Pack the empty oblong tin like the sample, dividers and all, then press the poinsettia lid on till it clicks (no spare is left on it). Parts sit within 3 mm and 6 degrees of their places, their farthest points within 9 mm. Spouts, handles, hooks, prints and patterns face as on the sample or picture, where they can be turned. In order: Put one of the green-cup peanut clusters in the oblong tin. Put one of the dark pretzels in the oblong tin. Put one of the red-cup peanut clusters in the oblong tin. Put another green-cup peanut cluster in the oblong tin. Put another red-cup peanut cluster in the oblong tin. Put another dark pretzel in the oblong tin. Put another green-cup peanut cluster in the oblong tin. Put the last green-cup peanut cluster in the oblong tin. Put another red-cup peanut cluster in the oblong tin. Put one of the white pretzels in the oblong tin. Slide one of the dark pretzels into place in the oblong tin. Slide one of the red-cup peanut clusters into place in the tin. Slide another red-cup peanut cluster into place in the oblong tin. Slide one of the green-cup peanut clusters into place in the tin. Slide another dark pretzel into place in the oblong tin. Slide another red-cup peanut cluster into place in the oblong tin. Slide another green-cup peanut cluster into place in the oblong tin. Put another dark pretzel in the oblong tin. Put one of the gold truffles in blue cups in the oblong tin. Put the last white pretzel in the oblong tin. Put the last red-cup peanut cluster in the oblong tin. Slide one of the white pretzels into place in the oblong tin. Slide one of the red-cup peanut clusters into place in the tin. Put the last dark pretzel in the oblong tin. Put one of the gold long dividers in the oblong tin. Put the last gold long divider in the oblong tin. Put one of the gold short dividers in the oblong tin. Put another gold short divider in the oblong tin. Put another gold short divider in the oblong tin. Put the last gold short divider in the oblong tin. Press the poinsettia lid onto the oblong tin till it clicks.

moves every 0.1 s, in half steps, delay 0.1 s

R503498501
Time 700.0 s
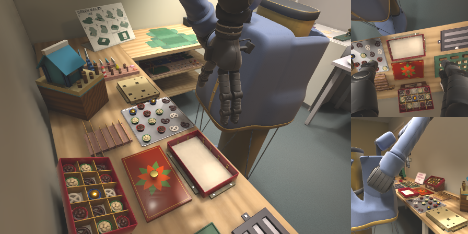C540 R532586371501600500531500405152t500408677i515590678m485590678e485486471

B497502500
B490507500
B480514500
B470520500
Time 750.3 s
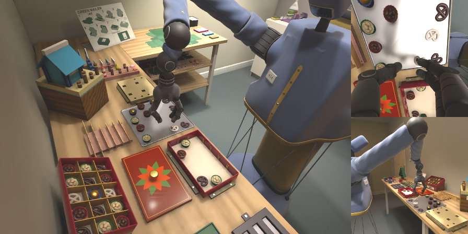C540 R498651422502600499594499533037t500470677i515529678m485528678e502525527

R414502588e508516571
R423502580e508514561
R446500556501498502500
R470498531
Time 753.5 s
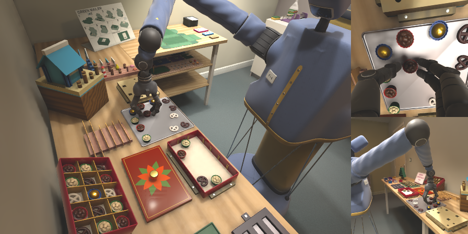C540 R473664447501600499594499535035t500470677i515529678m485528678e501534544

Rt500501500i500501500m500494500
Rt500504499i500498500m500497499
Rt500507498i500495499m500496498
Rt500506498i500496499m500497498
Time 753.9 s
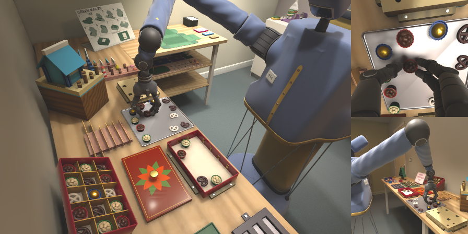C540 R473664447501600499594499535032t500472677i515528678m485525679e501534544

hold
R503492498m500496499
R503482498
R502462499
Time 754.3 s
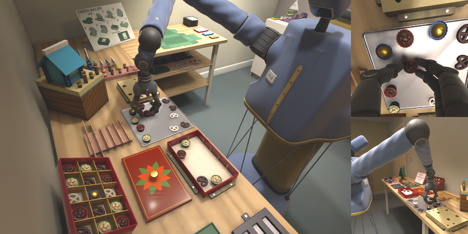C540 R473663447501600499594499535031t500473677i515527678m485526678e501534544

R503440501
R508432495500496500500e518468503
R520444483500488500500e515468490
R539468461502472499500e505476471
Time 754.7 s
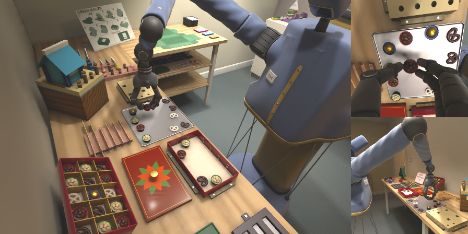C540 R474652447501600499593500537031t500473677i515527678m485526678e504529545

R562488434500452500500e497480447
R579498416500438500500e494480428
R589500409501430502500e495480418
R591502408500428500500t500506498i500496499m500495499e497482414
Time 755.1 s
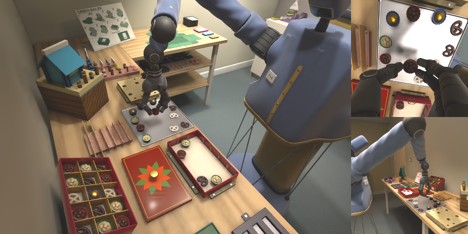C540 R487650433501600500574499567031t500473677i515527678m485526678e505523535

R593502407500428500500i500495499e498482411
R591500408500430500500t500507498e501484409
R591500406500430500500m500494498e505484404
R590502407499430498500e509486404
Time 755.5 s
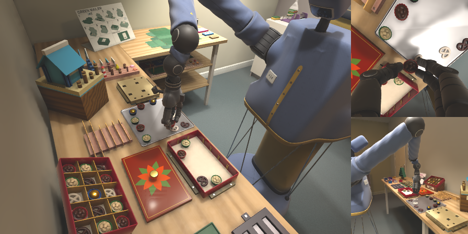C540 R505650414500600501531499595031t500473677i515527678m485526678e505518515

R590500407499430498500e513486401
R591500408499430498500e517486401
R591500408500428500500e522488398
R591502408498428501500e528490396
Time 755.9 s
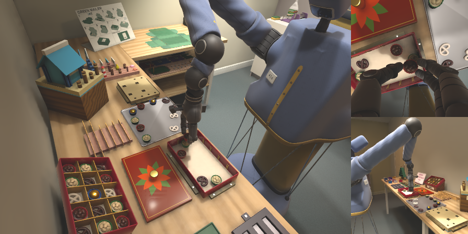C540 R523651394501600501480499598031t500473677i515527678m485525678e508514492

R593502407497430499500e534490397
R589500409499432498500
R583502415499436498500
R568502432499448498500
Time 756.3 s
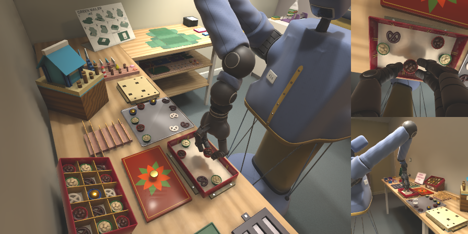C540 R539652377500600501440500580031t500473677i515527678m485525678e516511470

R544500457499466498500
R522498479498484501500
hold
R502498499499500498500
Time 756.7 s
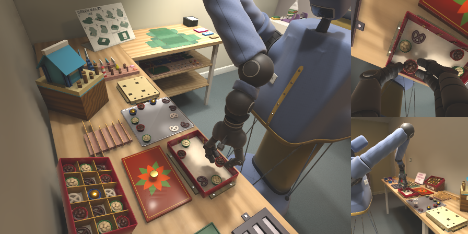C540 R549652367500600500420500560031t500473677i515527678m485525678e522510458

R500498500499500498500
R502498499
hold
hold
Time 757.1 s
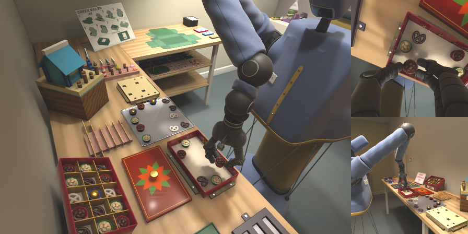C540 R549652367501600500420501560031t500473677i515527678m485525678e521510458

hold
hold
hold
R501500502
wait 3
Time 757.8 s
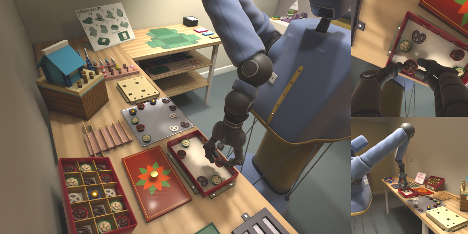C540 R549652367501600500420501560031t500473677i515527678m485525678e521511459

R502498499500496500500
R503498498500490500500
R504502500500484500500
R504510500500480500500
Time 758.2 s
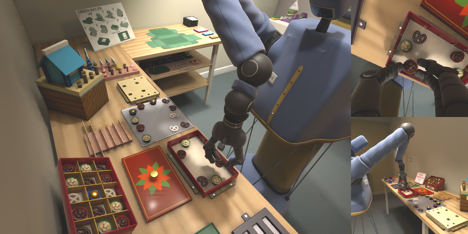C540 R549652367501600500417501556031t500473677i515527678m485525678e521510459

R503524498500484500500e502508484
R503536498e497518481
R503542498
R502540499
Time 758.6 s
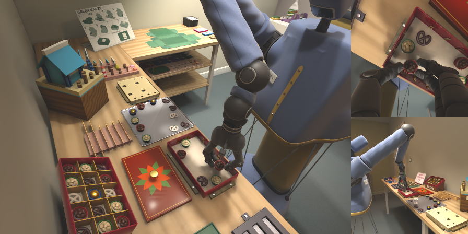C540 R550658367501600500413501549031t500473677i515527678m485525678e522512456

R502528499
R503514501
hold
hold
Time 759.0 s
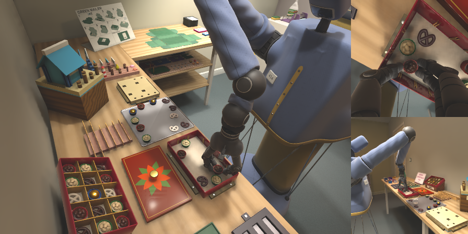C540 R550664367501600500413501549031t500473677i515527678m485525678e520516454

hold
Rt500505498i500496498m500496499
Rt500502500i500499500m500499500
Rt500499500i500501500m500501500
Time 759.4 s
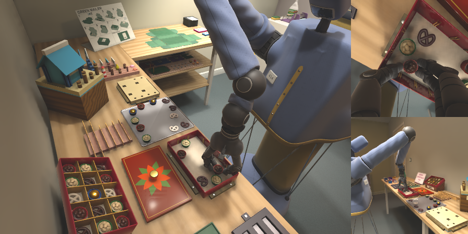C540 R550664367501600500413501549031t500473677i515527678m485525678e520516454

Rt500498500i500502500m500502500
Rt500497500i500504500m500503500
Ri500503500
Rt500498500m500502500
Ri500499500
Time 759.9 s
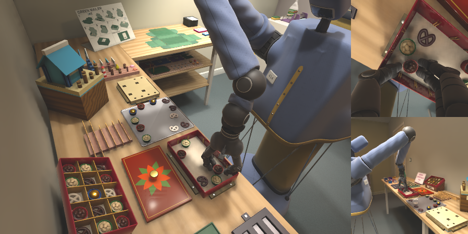C540 R550663367501600500413501549038t500469677i515531678m485529678e520516454

Ri500499500
hold
R502494499
R502480499
R502460499
R503442501
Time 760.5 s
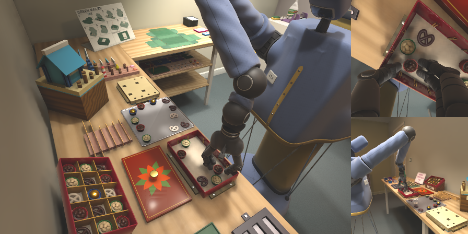C540 R550661367501600500413501549039t500469677i515530678m485529678e520515454

R500434504
R492450524
R479474549503498501500e495478551
R464492578e482486571
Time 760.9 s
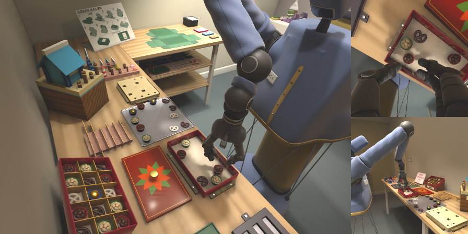C540 R549651369501600500413501549039t500469677i515530678m485529678e522508461

R453500597500498500500e474490593
R449504609500498500500
R448502612
R449502609501498502500e479498608
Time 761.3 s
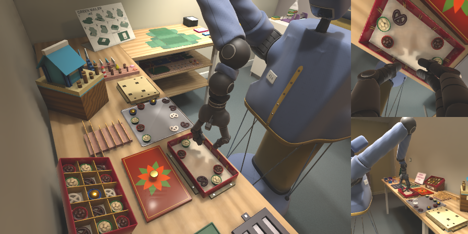C540 R539651391501600499412501547039t500469677i515530678m485529678e518506479

R449502609e484498608
R450502611503498501500e489502609
R449502609e492504610
R452504602502498499500e496508605
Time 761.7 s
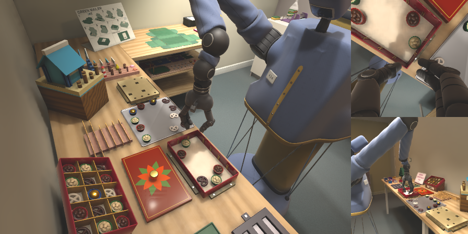C540 R529651411501600499411501546039t500469677i515530678m485529678e514505503

R457502592e500506595
R473502565503498501500e501506564
R487500535
R495498510
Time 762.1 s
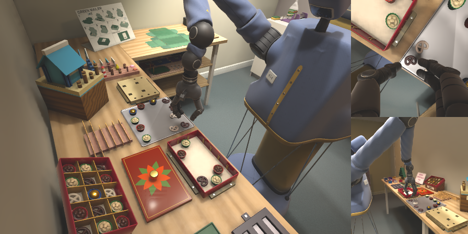C540 R521652431502600499411502545039t500469677i515530678m485529678e514506523

hold
hold
hold
hold
hold
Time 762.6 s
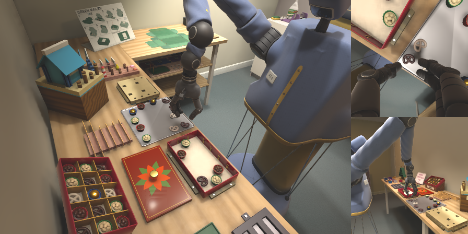C540 R520652432501600500411501545039t500469677i515530678m485529678e514506524

hold
hold
hold
R503496498
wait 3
R503500498t500502500i500499500m500499500
R503504498500498500500t500507498i500495499m500495499
R503516498t500504500i500496500m500496500
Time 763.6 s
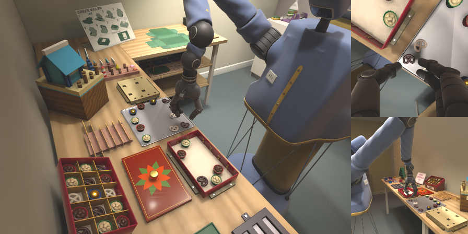C540 R520652432501600500411501545038t500469677i515530678m485529678e514506524

R504530500t500505499i500496499m500496499
R504542500t500510497i500492498m500492498
R503542498t500499500i500499500m500499500
R502530499t500497501m500502501
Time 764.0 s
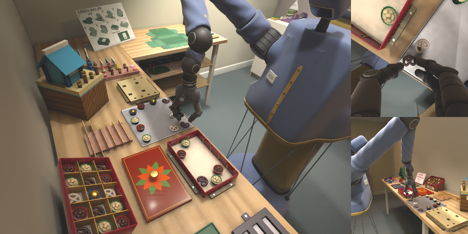C540 R520658432501600500410501544025t500476675i515524677m485524677e511510521

R502516499
R502504499
hold
hold
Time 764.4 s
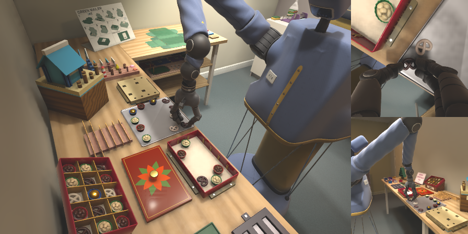C540 R520663432501600500410501544029t500474676i515525678m485525678e509513520

Rt500504500i500496500m500495500
hold
Rt500504500i500496500m500495500
Rt500504500i500496500m500495500
Rt500504500i500496500m500495500
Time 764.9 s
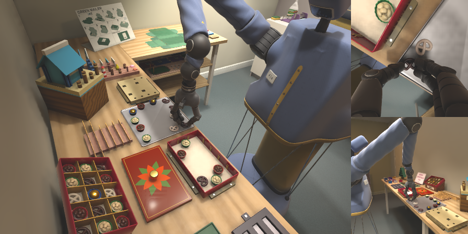C540 R520663432501600500410501544021t500477676i515521678m485521678e509513520

Rt500504500i500496500m500495500
Rt500499500i500501500m500499500
Rt500502499i500498499m500497499
Rt500504498i500497499m500496498
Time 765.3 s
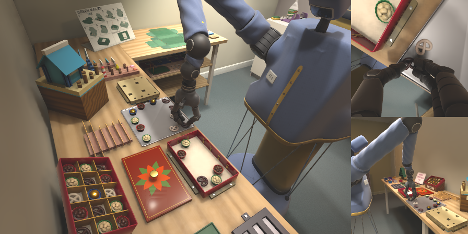C540 R520663432501600500410501544017t500480677i515519678m485518679e509513520

hold
hold
hold
R504492500e506494501
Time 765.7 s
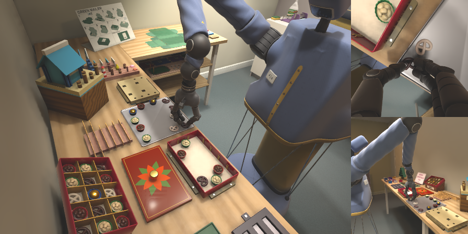C540 R520663432501600500410501544017t500480676i515519678m485518678e509513520

R503484501
R502464499
R502442499
R503436498500506500500
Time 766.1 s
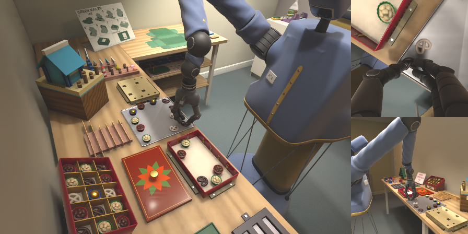C540 R520661432501600500410501544017t500480676i515519678m485518678e511511521

R506448494501516502500
R506470487501536502500e509486496
R509488480500560500500e499498487
R511498476500578500500e489510483
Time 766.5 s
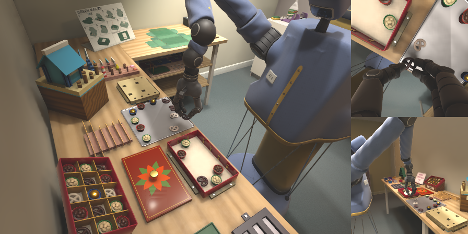C540 R521650431500600500414500551017t500480676i515519678m485518678e515505524

R513502475500584500500e485516481
R513500472500586500500e485516481
R514500474500586500500e485516481
R514502474500586500500e485516481
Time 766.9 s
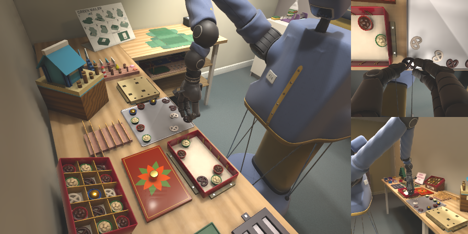C540 R522650426501600500461500592017t500480676i515519678m485518678e513507519

R514502474498588501500e485516481
R514500474498588501500e485516481
R514500474500586500500e485518481
R512500474500586500500e487518480
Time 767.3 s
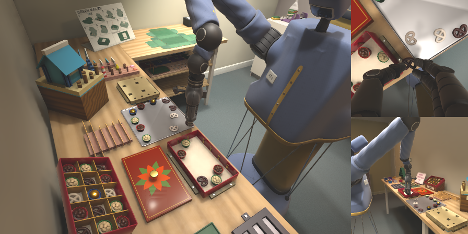C540 R525650421500600500523500597017t500480676i515519678m485518678e511510515

R512500474500588500500e487518480
R514500474500588500500e487516480
R514502474500588500500e486518478
R512500474498586501500e487518480
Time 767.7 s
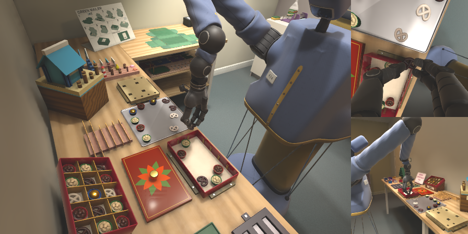C540 R527651416501600501576499565017t500480676i515519678m485518678e508513509

R513500475498586501500e488518481
R514502474500588500500e487520480
R513500472500588500500e488520477
R512500474500588500500e488520477
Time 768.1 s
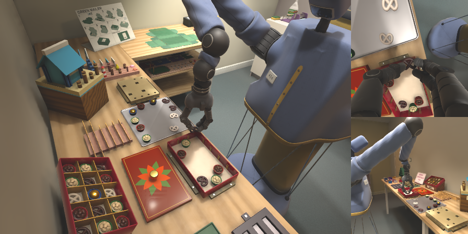C540 R529652410500600500600500508017t500480676i515519678m485518678e506516505

R514500474498588501500e487520480
R514502474498586501500e489520479
R514500474500586500500e489520479
R513500475499584498500e490520480
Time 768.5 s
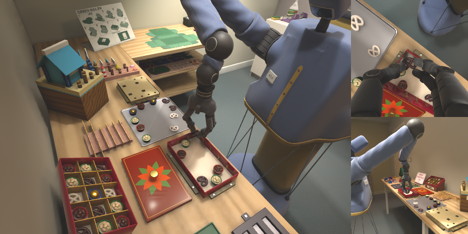C540 R531652405500600500585500448017t500480676i515519678m485518678e504519499

R513500475499582498500e489520483
R510500479500566500500
R509500487500542500500
R504500495498520501500
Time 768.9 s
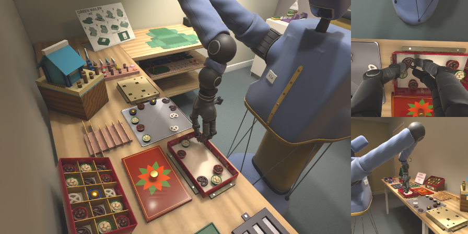C540 R533652400501600500544500410017t500480676i515519678m485518678e503522495

R502498499
hold
hold
hold
